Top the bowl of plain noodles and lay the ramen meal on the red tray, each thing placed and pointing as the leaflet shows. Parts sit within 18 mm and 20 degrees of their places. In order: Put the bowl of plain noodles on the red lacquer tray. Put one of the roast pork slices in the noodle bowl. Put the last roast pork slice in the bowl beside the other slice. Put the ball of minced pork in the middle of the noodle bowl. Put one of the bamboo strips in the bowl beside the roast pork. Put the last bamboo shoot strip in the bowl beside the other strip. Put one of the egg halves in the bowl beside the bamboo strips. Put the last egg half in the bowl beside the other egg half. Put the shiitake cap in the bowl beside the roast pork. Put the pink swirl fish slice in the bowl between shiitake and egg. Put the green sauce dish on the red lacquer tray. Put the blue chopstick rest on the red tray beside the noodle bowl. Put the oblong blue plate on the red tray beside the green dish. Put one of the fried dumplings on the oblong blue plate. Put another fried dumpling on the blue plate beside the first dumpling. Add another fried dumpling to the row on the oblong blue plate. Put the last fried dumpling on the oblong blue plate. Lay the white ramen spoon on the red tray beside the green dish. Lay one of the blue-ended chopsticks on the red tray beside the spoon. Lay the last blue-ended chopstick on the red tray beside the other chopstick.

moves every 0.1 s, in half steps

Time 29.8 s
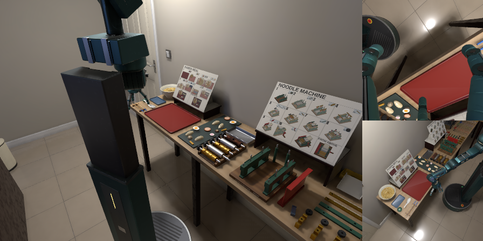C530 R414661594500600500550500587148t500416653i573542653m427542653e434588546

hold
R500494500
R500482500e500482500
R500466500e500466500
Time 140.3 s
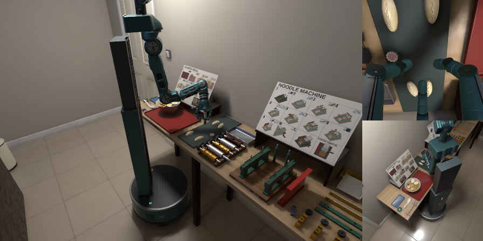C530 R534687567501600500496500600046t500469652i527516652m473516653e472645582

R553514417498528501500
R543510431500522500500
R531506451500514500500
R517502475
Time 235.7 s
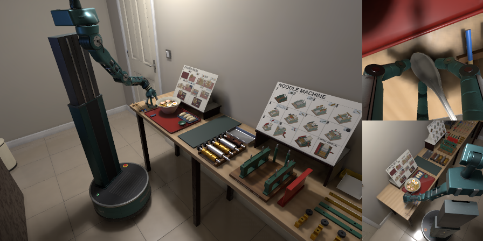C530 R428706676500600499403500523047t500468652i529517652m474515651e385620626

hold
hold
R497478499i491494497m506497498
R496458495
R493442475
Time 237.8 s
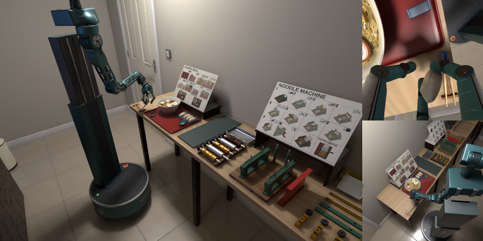C530 R425688655500600500403500523030t500478650i521512651m479512651e375632603

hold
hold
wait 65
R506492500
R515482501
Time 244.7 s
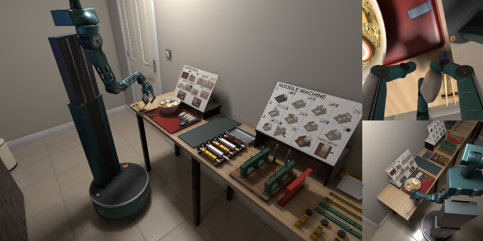C530 R425687655500600500403500523030t500478650i521512651m479512651e375632603

R525472506
R527466511500502500500
R509474531500508500500
R486488550500516500500
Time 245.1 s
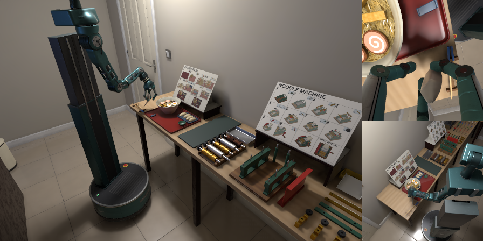C530 R429681660500600500404500527030t500478650i521512651m479512651e378630607

R472496559500524500500
R468500560500528500500
R466504559500530500500
R467508556500528500500
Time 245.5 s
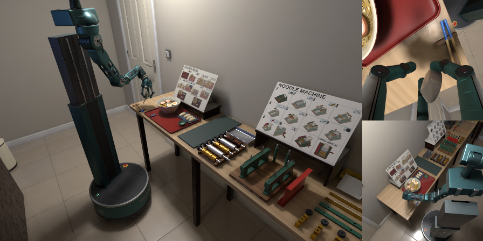C530 R422682673500600500411501546030t500478650i521512651m479512651e380625619

R473510548501522502500
R478514540501516502500
R483514529
R486510520500502500500
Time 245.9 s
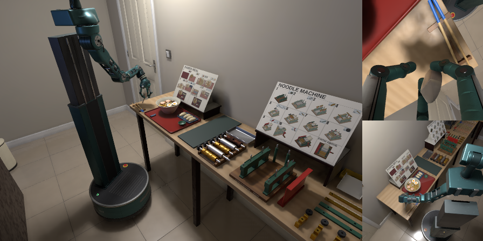C530 R417685681500600499416500555030t500478650i521512651m479512651e380620628

R493504511
hold
hold
hold
hold
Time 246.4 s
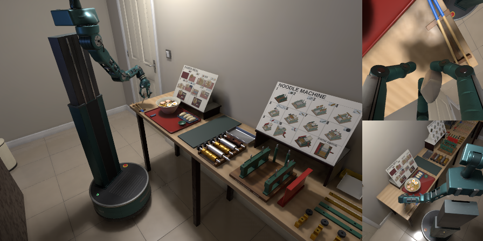C530 R417685682500600500416500555030t500478650i521512651m479512651e380619630

hold
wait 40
R500508500
R500514500
R504516499
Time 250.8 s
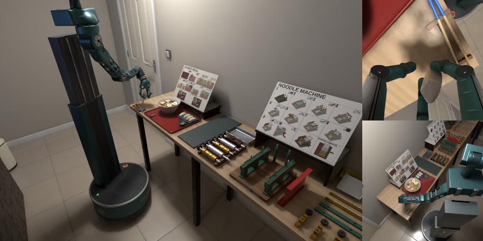C530 R417687682500600500416500555030t500478650i521512651m479512651e380619630

R507514495
R510514492
R511516490
R516522486
